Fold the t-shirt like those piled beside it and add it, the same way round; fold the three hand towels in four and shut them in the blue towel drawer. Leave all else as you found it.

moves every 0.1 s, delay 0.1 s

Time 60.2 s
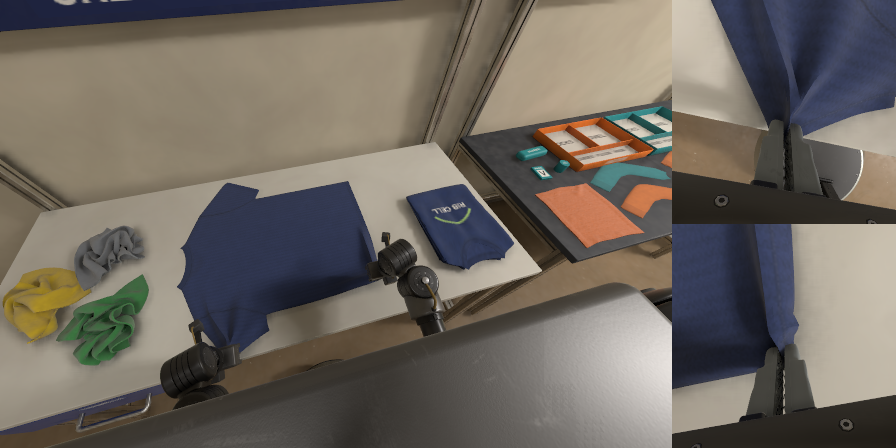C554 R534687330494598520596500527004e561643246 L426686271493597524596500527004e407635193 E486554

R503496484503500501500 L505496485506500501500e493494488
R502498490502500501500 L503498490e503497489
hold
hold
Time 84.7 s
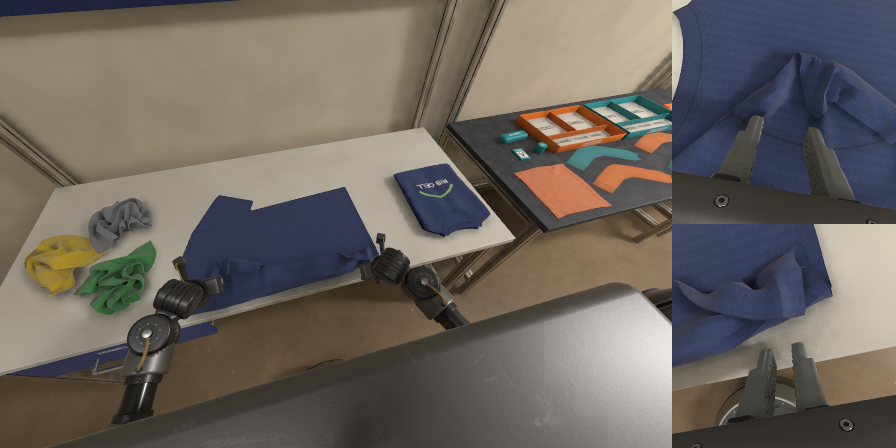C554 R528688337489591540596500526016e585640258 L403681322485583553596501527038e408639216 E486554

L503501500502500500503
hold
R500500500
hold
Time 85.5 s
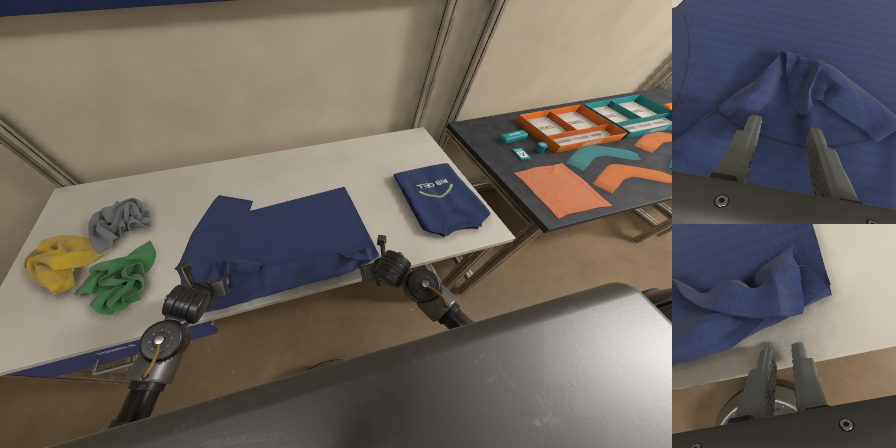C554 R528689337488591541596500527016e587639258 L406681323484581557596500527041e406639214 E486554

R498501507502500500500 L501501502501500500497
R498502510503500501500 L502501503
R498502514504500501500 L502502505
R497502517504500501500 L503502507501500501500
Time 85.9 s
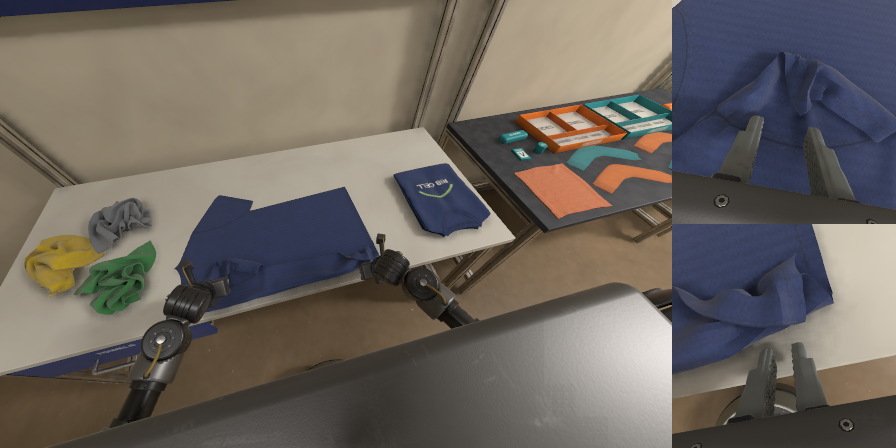C554 R528689339488590543596500527016e589639261 L406682323484581557596500527038e406638215 E486554

R497501519504500501500 L503503507502500501500
R498501519503500501500 L502503506
R498500519 L502504506502500500500
R498501518 L502503506502500500496
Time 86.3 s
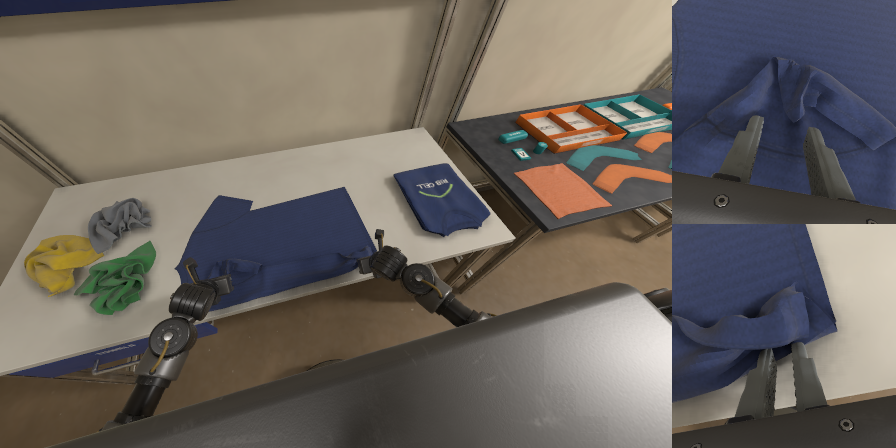C554 R527690346487587547596500526016e589638266 L407683326483579558596500527038e405638217 E486554

R498500519 L502503506502500500500
R499500519 L501503506502500501495
R499500519 L500504506502500501500
R500501519499500500500 L500504506
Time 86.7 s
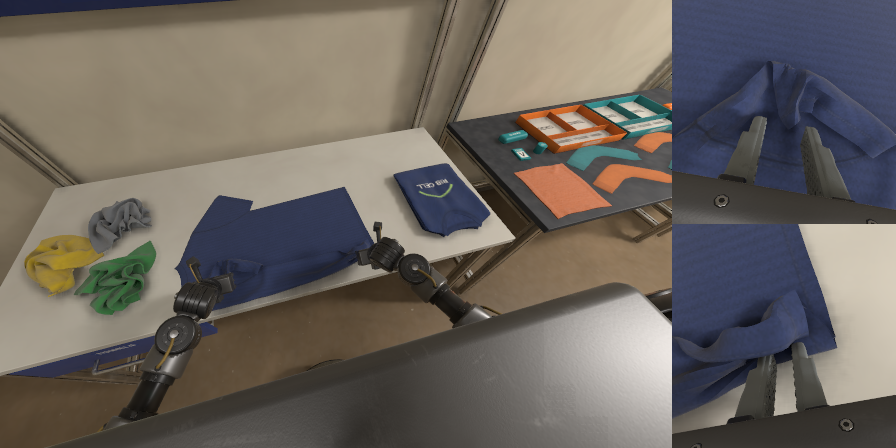C554 R526690354487587548596500527016e585638270 L408684328483578560596500527033e405638218 E486554

R500501518497500499500 L500504505501500500500
R500501518496500499500 L500504505
R500500518496500499500 L500505505
R499500518497500499500 L499505505e498499506
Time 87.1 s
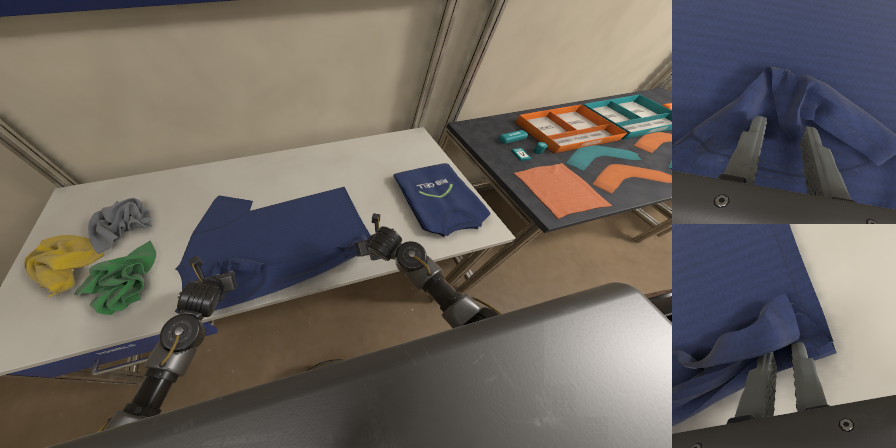C554 R526690361488588545596500527016e579639275 L408686330483577562596500527033e406639220 E486554

R499501518496500499500 L499505505
R499501518495500498500 L499505505
R499501518495500498500 L500506505
R499501516495500498500 L499505505
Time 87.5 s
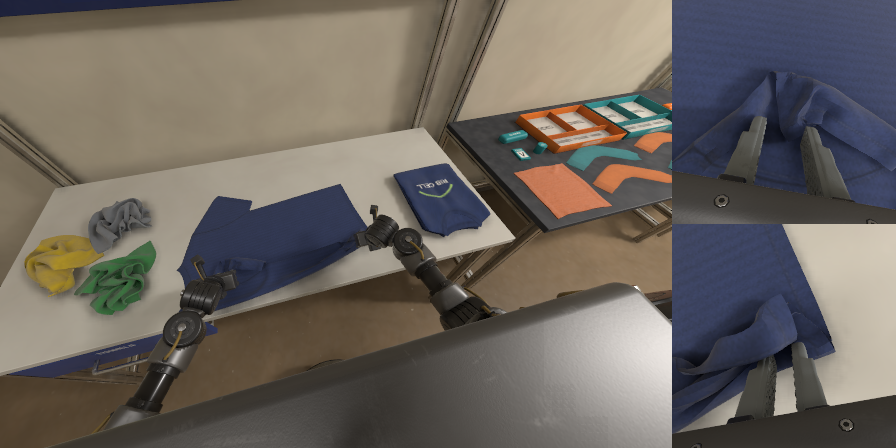C554 R526691368489591540596500527016e572638281 L407688332483577562596500527033e405638222 E486554

R500501514495500499500 L499504504
R499500512496500499500 L499504503
R499500509
R500500505498500499500 L500501501
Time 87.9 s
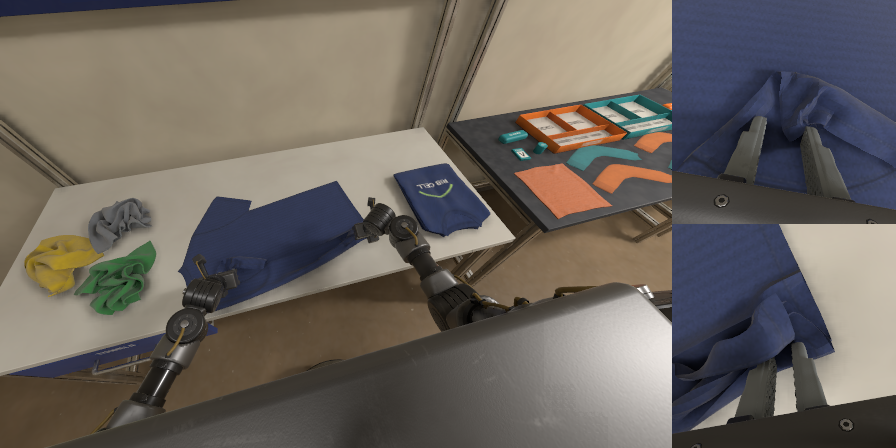C554 R525691374490593534596500527016e566636288 L407690334483577562596500527033e406638224 E486554

hold
R500500501
hold
hold
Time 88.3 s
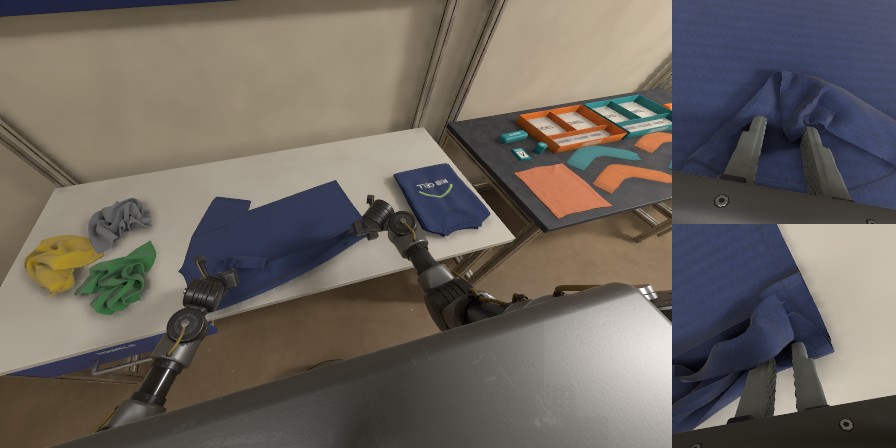C554 R525691375491594532596500527016e565635290 L407690334483577562596500527033e406638224 E486554

hold
R501499499501500500503 L500500499499500500500
R501497497502500501506 L500499497497500499500
R502495495504500501500 L501497495494500498500
R502493492505500501507 L501495493491500497500
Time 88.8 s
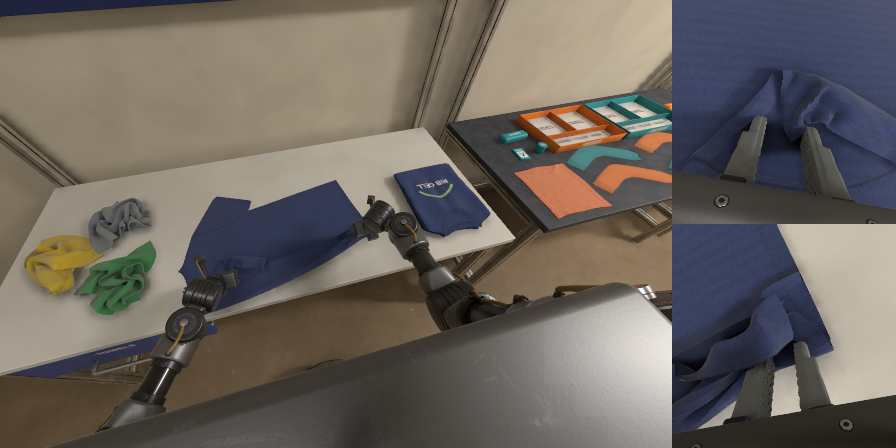C554 R525690374490594534596500527022e566635289 L407690333483578560596500527033e406639224 E486554

R503490490506500502500 L502495492489500497500
R503489489506500502503e517505484 L502497491488500497500
R503489489506500502500 L502500491488500497500
R502490488507500502500 L502502491488500497500
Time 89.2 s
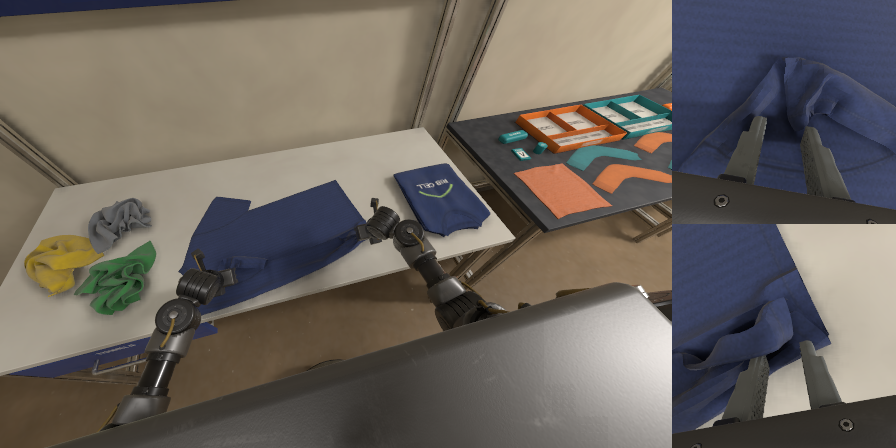C554 R526686371489590541596500527030e571637283 L408688330487587548596500527033e410639226 E486554

R502490488507500502500 L502503492487500497500
R501490487507500502503 L502503492487500496500
R501490489506500502500 L503504493488500496500
R501491489505500501500 L503506493489500497500
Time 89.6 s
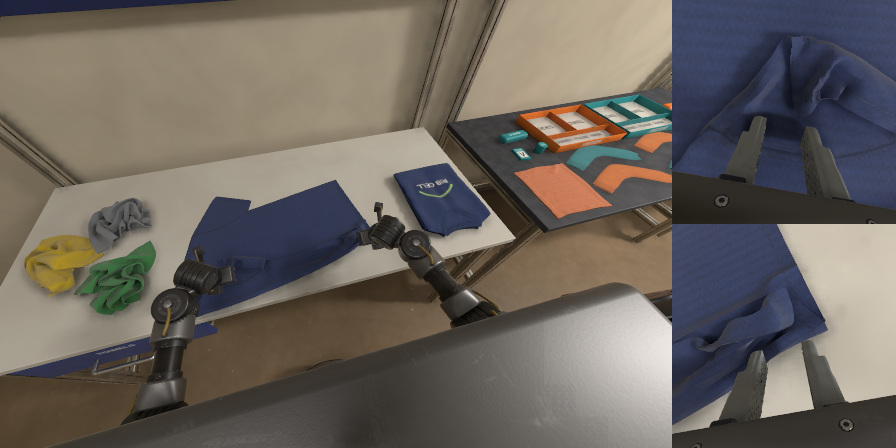C554 R527682366486586549596500527033e579638278 L408689327491594533596500527033e419641232 E486554

R501493491504500501500 L501507496492500498500
R500496494503500501500 L500507497494500499500
R500498497
hold
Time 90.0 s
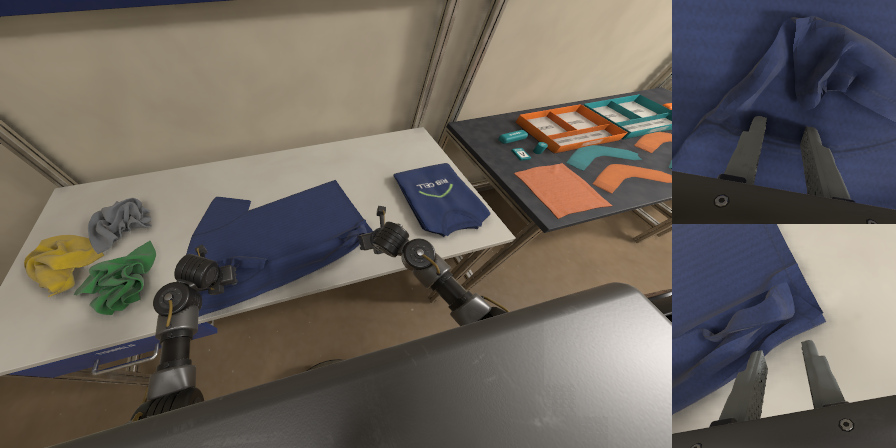C554 R527680363485583554596500527033e584638274 L409692326494597523596500527033e424641238 E486554

hold
hold
L499502502
L498502506
L496501511
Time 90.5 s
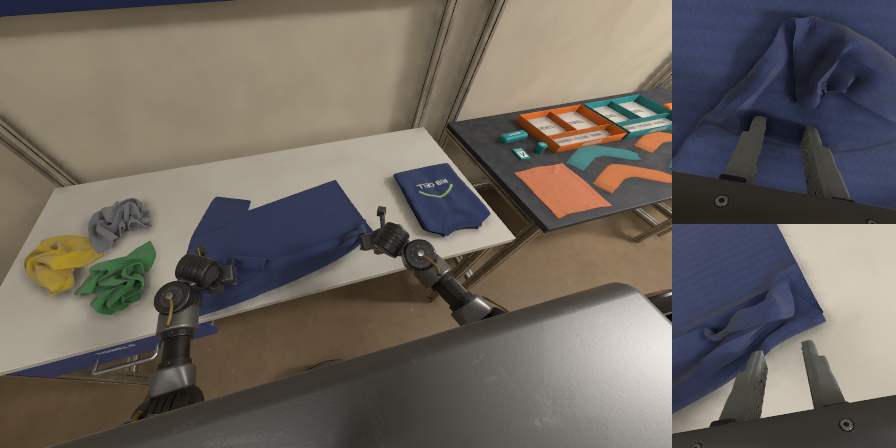C554 R527680363485583554596500527033e585638274 L409692326493597523596500527033e424641238 E486554

L494501516
L493502519
L492501520
L493501520
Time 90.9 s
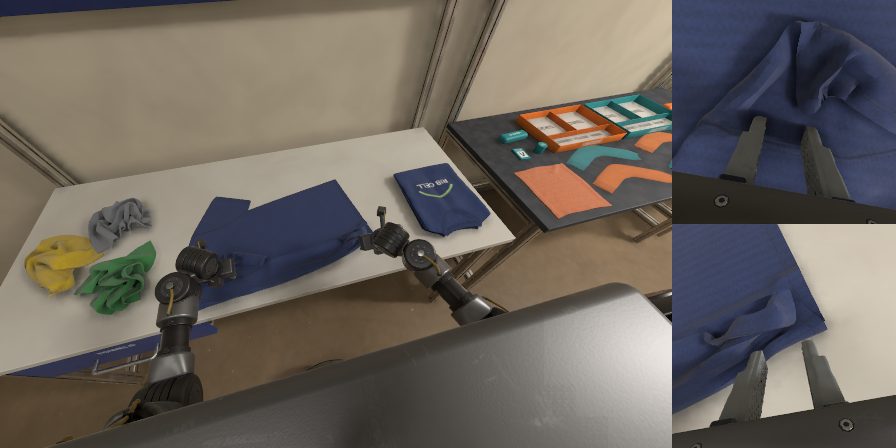C554 R527680363485583554596500527033e585638274 L407692332494597523596500527033e422639243 E486554

L493502520
L493501520
L492501518
L494502514
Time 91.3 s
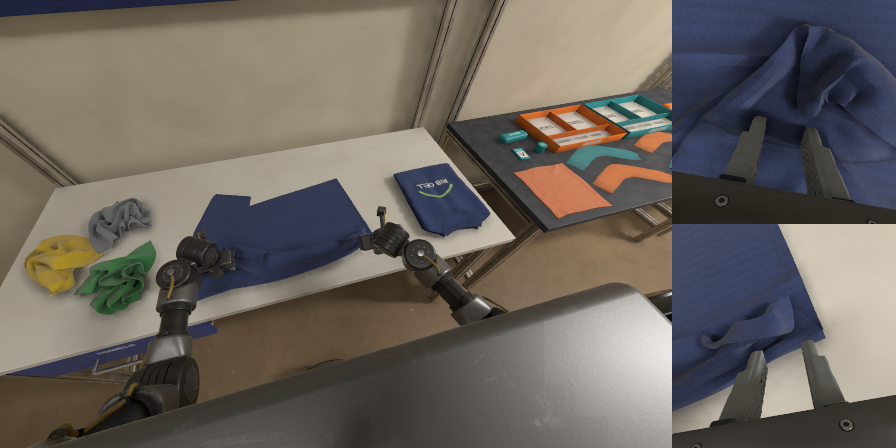C554 R527680363485583554596500527033e585638274 L404692339494597523596500527033e419636251 E486554

L496501510
L498501505
hold
hold
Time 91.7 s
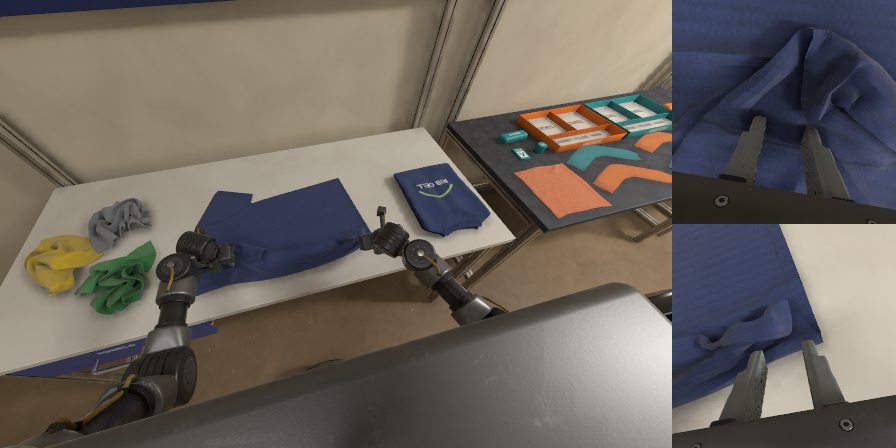C554 R527680363485583554596500527033e585638274 L403692342494597523596500527033e417634255 E486554

hold
L500497500504500501500
L500492499508500502500
L500486497513500504500
L501481495516500505500
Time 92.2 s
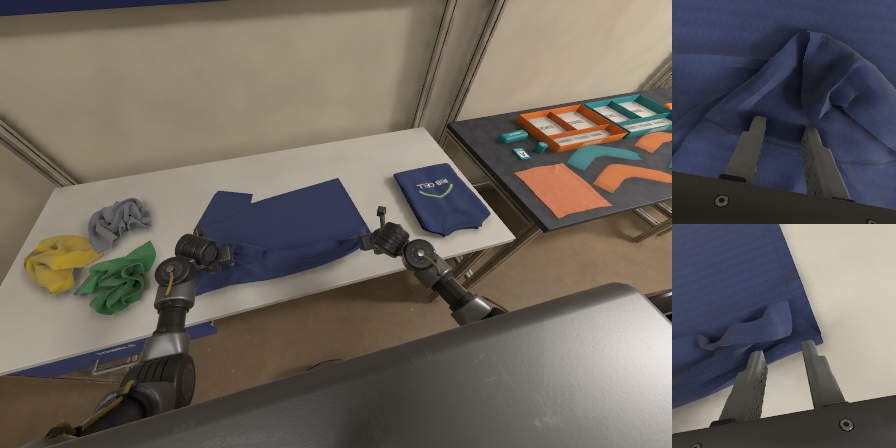C554 R527680363485583554596500527033e585638274 L403690342492595529596500527033e417635252 E486554

L503479494518500505500
L504480494518500504500
L505484495515500504500
L505488496512500503500e479498476
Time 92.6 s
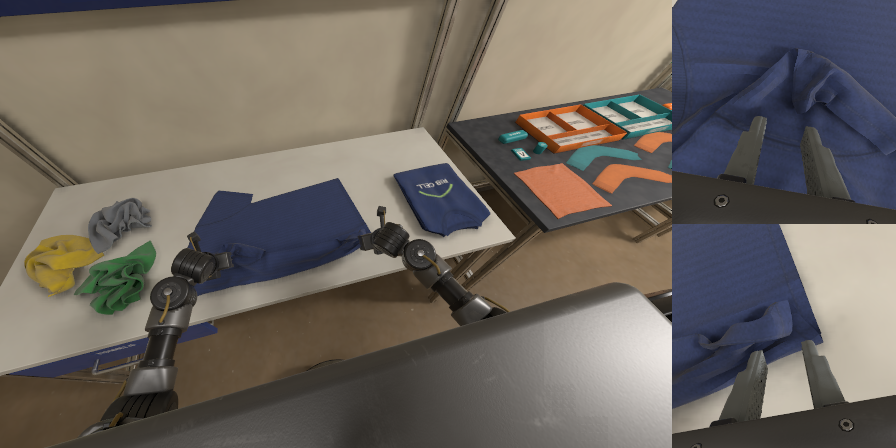C554 R527680363485583554596500527033e585638274 L404682340486586549596500527033e412638238 E486554

Le485498487
hold
hold
hold
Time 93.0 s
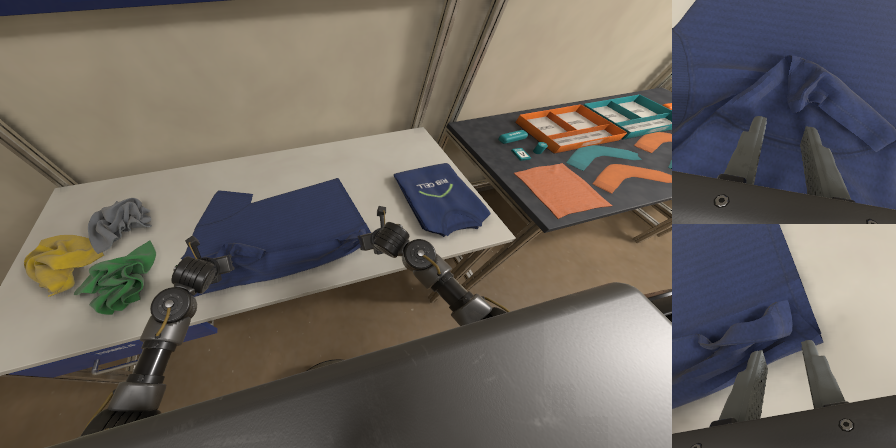C554 R527680363485583554596500527033e585638274 L405680339484581556596500527033e406638231 E486554

R500501501501500500500 L501500503501500500500
R500503503502500500504 L501501506501500500503
R500505506503500501500 L501503512502500501500
R500507508504500501506 L501505517503500501506
R500509510505500502500 L501507520504500501500
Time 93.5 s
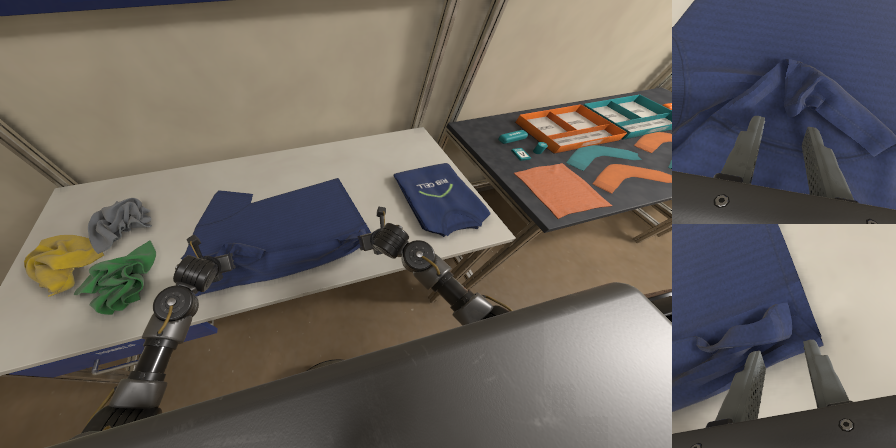C554 R527681364485582555596500527037e586637275 L405680342484580557596500527036e406638233 E486554

R500509510506500502500 L500508520503500501500
R499510510505500501500 L499509519503500501500
R498510510 L499511517
R497511511502500500500 L498513515
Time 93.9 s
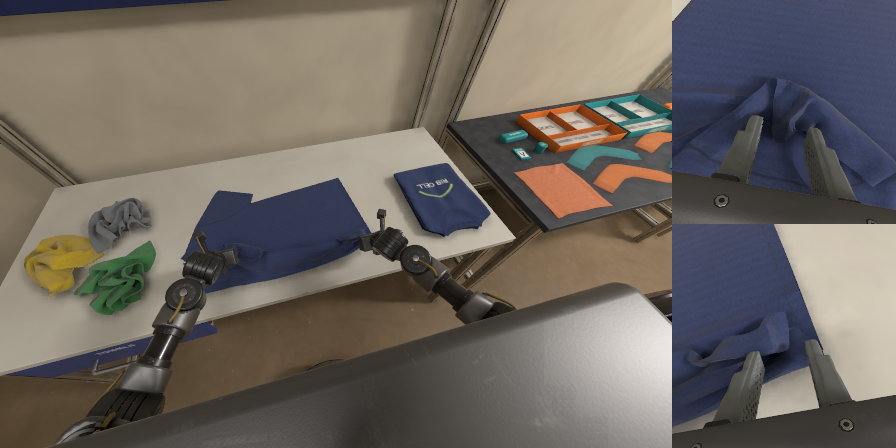C554 R527684368483578561596500527039e588636276 L405683349483578561596500527039e406636239 E486554

R497511511 L498513513501500500500
R498509509 L498511510
R498505506 L499508506
R499503502
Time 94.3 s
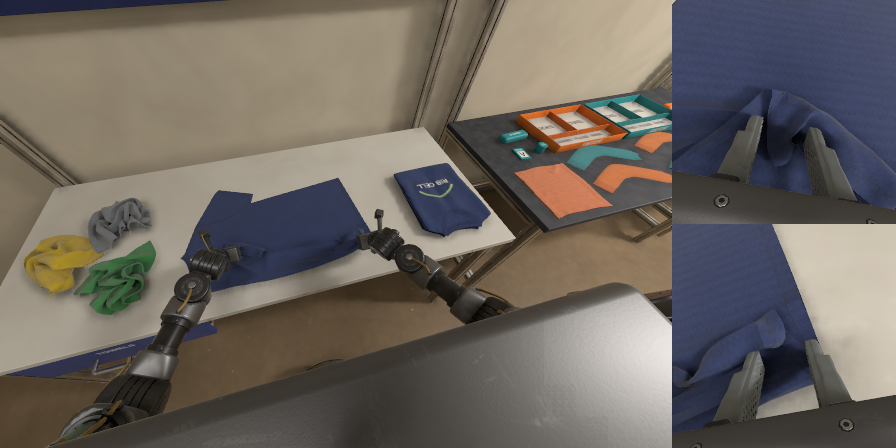C554 R526689372483577562596500527039e585636279 L405689355483577562596500527039e407635244 E486554

hold
hold
hold
R500500500499500500494 L500500500500500500494
R499500501499500500490 L500500501500500500490
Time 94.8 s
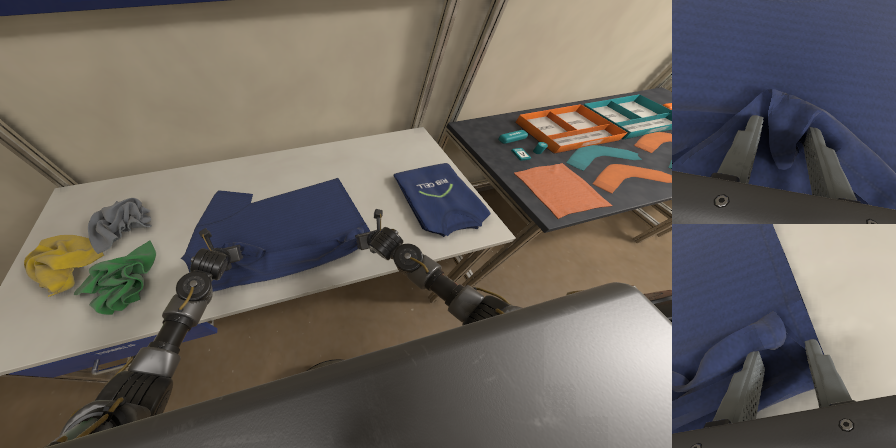C554 R526689373483576562596500527039e585636280 L404689355483577562596500527039e407635245 E486554

R499500501500500500500
R499500501500500500492 L501500501500500500490
R499500501 L501500500500500500492
R498500501500500500495 L501500500500500500490
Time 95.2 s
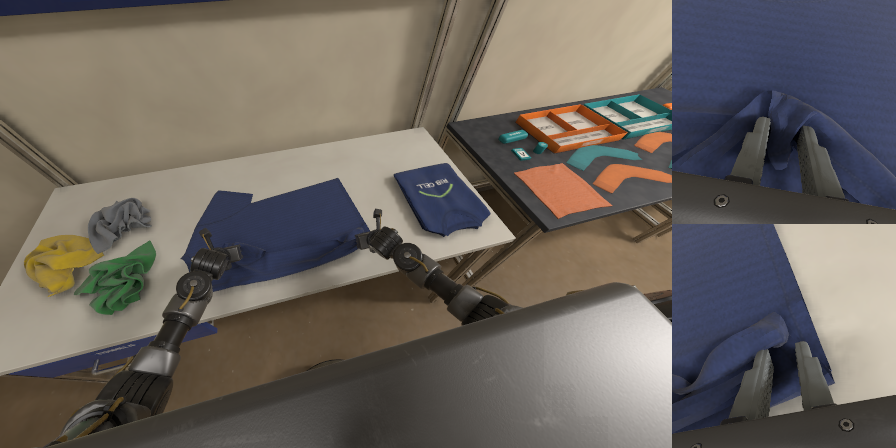C554 R525690373483577562596500527020e585636280 L405689356483577562596500527027e408635245 E486554

R498500501
R499500501500500500495 L500500500500500500493
R499499501
R499500501500500500497 L500500501500500500497
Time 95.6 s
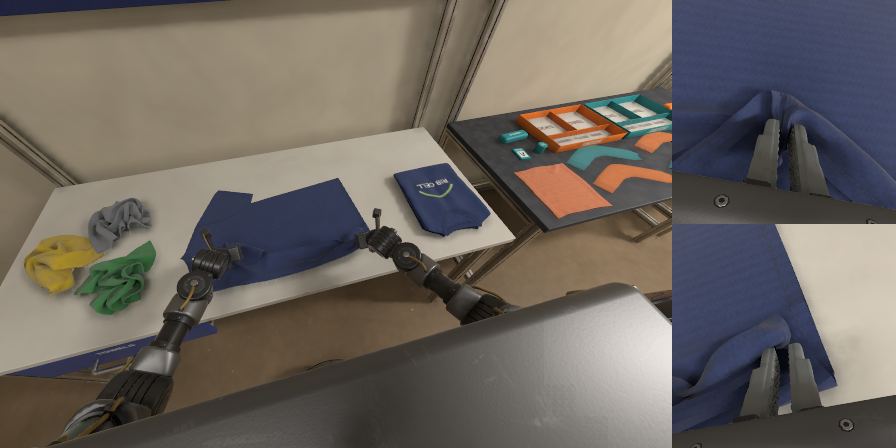C554 R525690373483577562596500527011e584636281 L405689356483577562596500527010e408635245 E486554

hold
R499500501500500500495
R499500501
R498500501 L500500500
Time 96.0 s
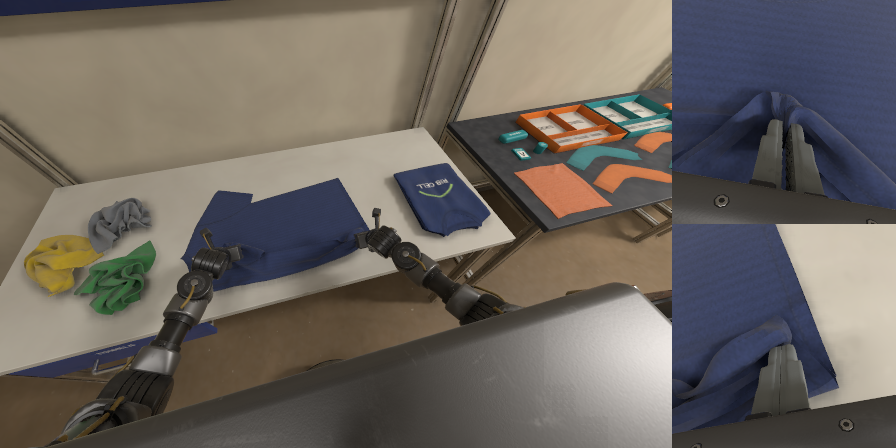C554 R524690373483577562596500527000e584636281 L405689356483577562596500527006e408635245 E486554

hold
hold
hold
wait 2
R500499500499500500512e502498503
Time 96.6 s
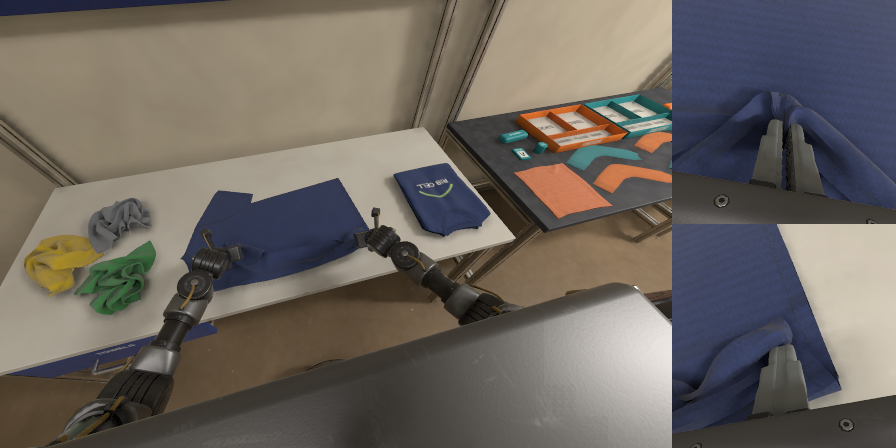C554 R524690374483577562596500527000e583636281 L405689356483577562596500527006e408635245 E486554

R500498500498500500530
R500496501497500499500
R501496500496500499527
R500496501496500499500
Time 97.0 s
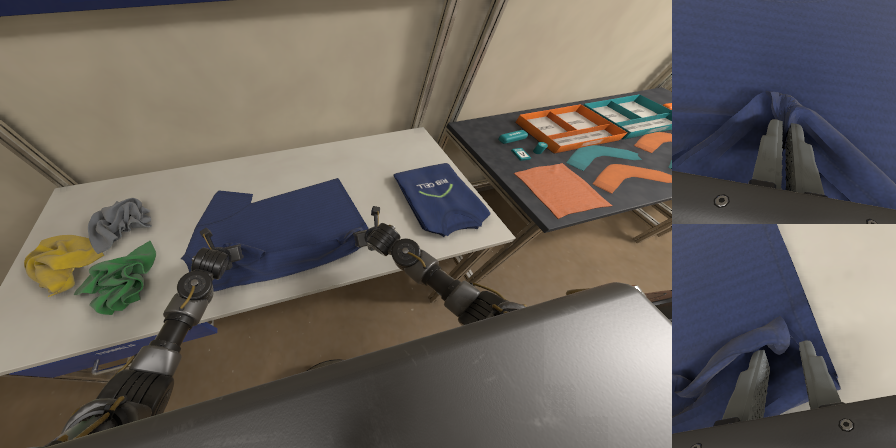C554 R524689374483579559596500527036e583635282 L405689356483577562596500527006e408635245 E486554

R500497500497500499500
hold
R500499500
hold
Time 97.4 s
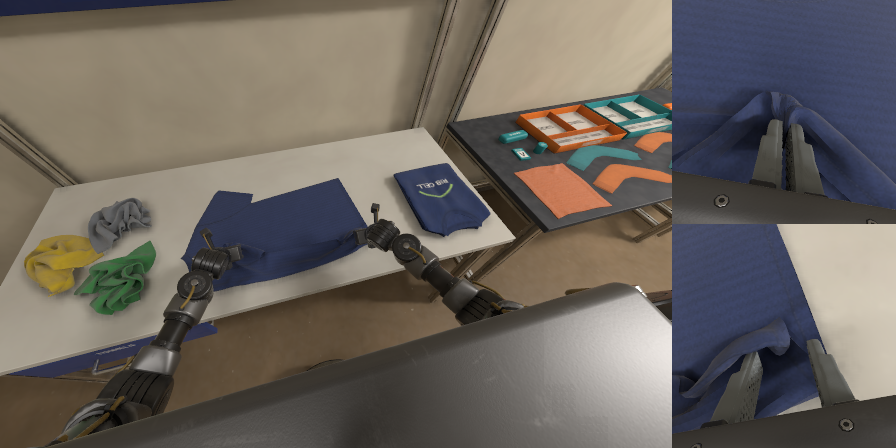C554 R524688374484581557596500527042e582635283 L405689356483577562596500527006e408635245 E486554

hold
R500498500499499499500
R501496499499497498503
R502492498498494496503
R504490496498492494500
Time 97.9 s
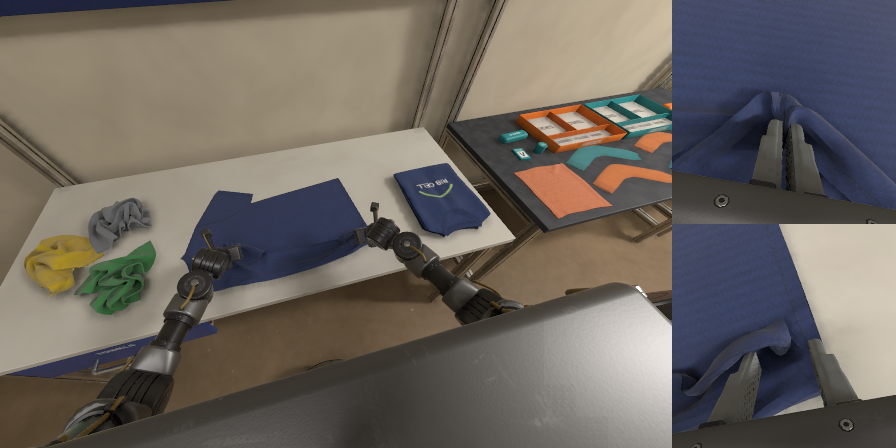C554 R524687374484582556596499529045e582635284 L405689356483577562596500527006e408635245 E486554

R504487496497489491500
R504486495496486489500
R502489497496483489500
R501494498496482490503
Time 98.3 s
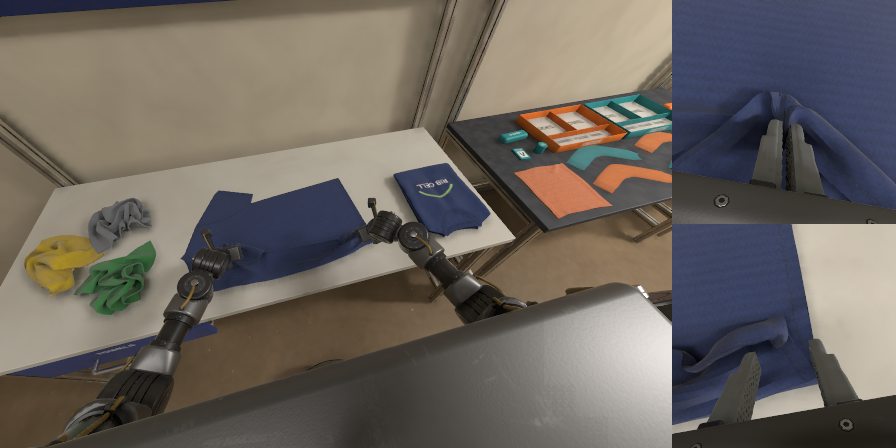C554 R526682372486586550589489544045e582635285 L405689356483577562596500527006e408635245 E486554

R500496499496481491500
R500497499496481492500
R500498499496481493500
R500498500496481492500
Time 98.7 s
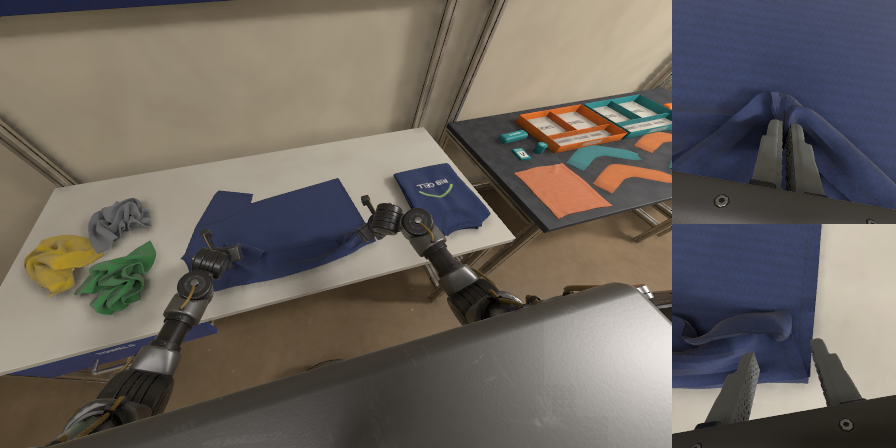C554 R526680372485589542573482566048e578634289 L405689356483577562596500527006e408635245 E486554

R500498500496481492500
R499497501497481492503
R500498501497480493500
R500499502496481492500
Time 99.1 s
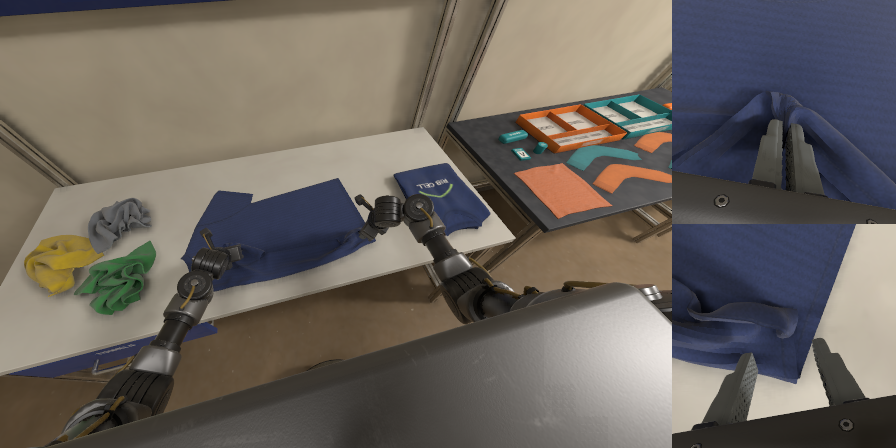C554 R526679372484593534551478583051e574631295 L405689356483577562596500527006e408635245 E486554

R500499503496481492500
R499498503496481492500
R500499503497481492500
R499499504497481492503
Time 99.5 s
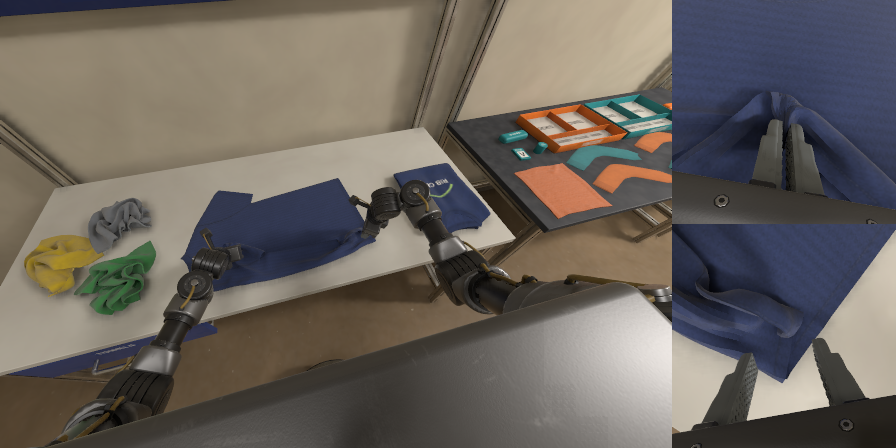C554 R526679373486596526526478594051e572627304 L405689356483577562596500527006e408635245 E486554

R500500505496481492500
R499499506496481492500
R499499506497481493500
R499499507497482493500
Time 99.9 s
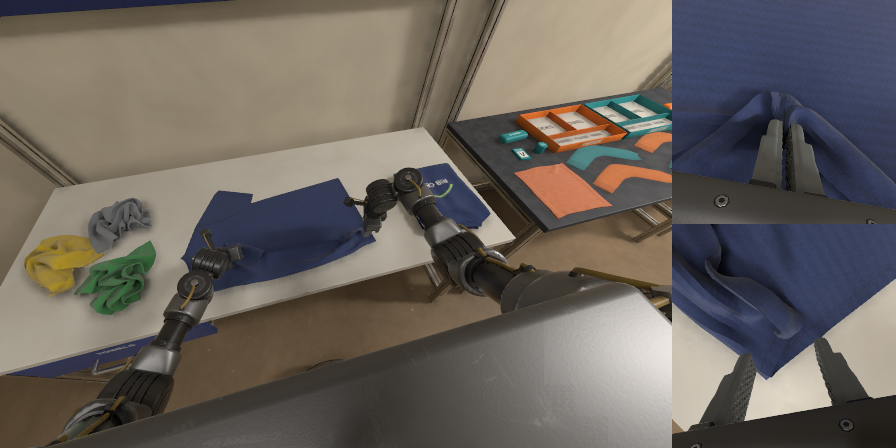C554 R525679375491598519498481598054e569621312 L405689356483577562596500527006e408635245 E486554

R500500506497484494500
R499500506498487495500
R499500504499491496500
R499499503499495497500
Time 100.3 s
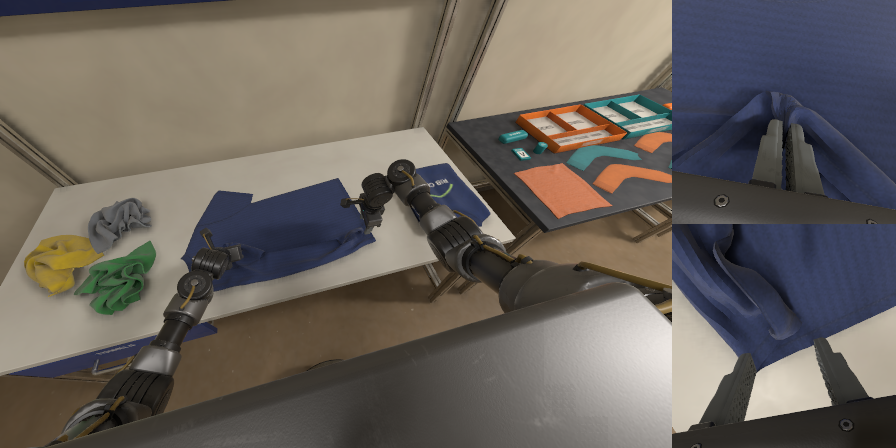C554 R525679377495599514477485596054e567615318 L405689356483577562596500527006e408635245 E486554

R500500501499498499500
R500500501500499500500
hold
hold
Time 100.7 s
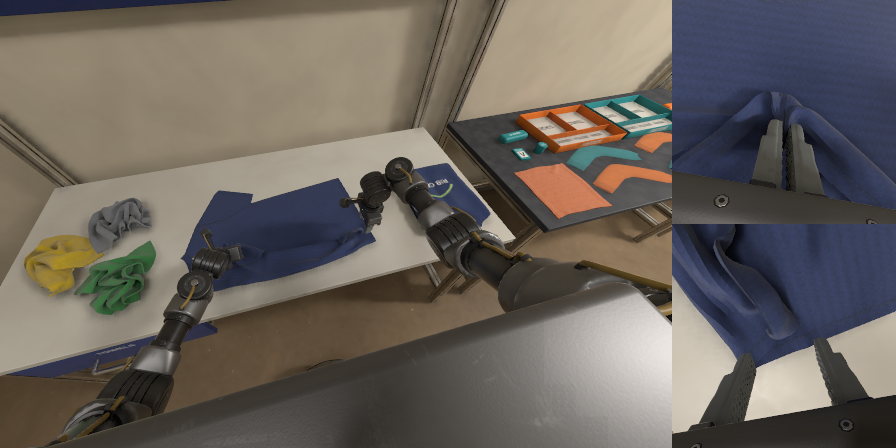C554 R525679378496599513473486595054e566614320 L405689356483577562596500527006e408635245 E486554

R499503500499500500500
R497508500
R495513500498500499500
R494517499497500499500
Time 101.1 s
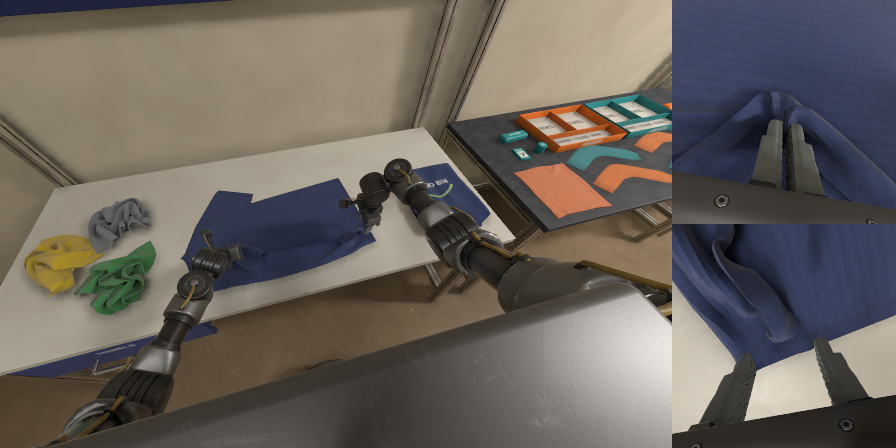C554 R524681378496599512473487596054e565613320 L405689356483577562596500527006e408635245 E486554

R493519499497500499500
R494519499497500499500
R495516499
R496511500498500500500
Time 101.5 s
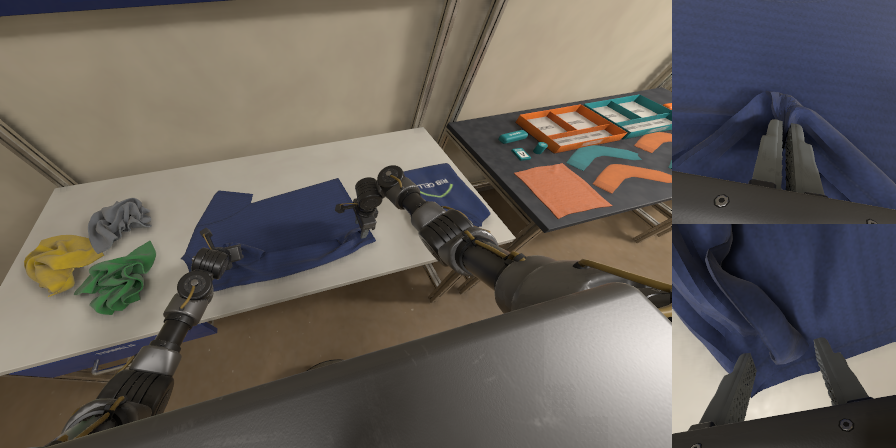C554 R522688377498600508473492596054e562613321 L405689356483577562596500527006e408635245 E486554

R497506500499500500500
hold
hold
hold
